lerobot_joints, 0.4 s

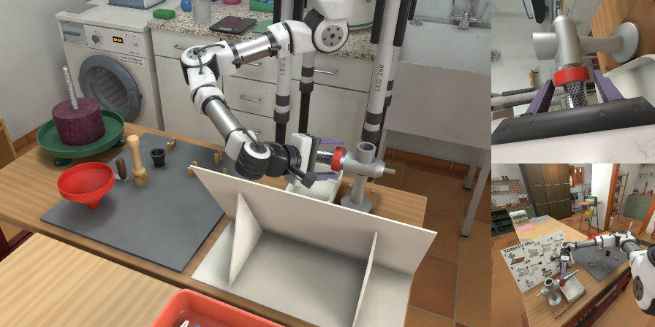R joints 53 81 -103 104 -27 85 -23, 557 132 975, -74 62 -28, 36 1 -93, 71. Torso joints 690. Base. Camera 1400 292 1558, -74 -34 -58, -41 91 -1
{"j1.pos": 53.4, "j2.pos": 81.4, "j3.pos": -102.9, "j4.pos": 103.9, "j5.pos": -27.1, "j6.pos": 84.9, "j7.pos": -22.8, "grip.pos": 64, "t1.pos": 689.9, "forward.pos": 0.0, "left.pos": 0.0, "turn_left.pos": 0.0}

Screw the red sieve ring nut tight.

{"j1.pos": 63.6, "j2.pos": 90.6, "j3.pos": -95.7, "j4.pos": 126.1, "j5.pos": -52.7, "j6.pos": 62.8, "j7.pos": -30.6, "grip.pos": 64, "t1.pos": 689.8, "forward.pos": 0.1, "left.pos": 0.1, "turn_left.pos": 0.0}
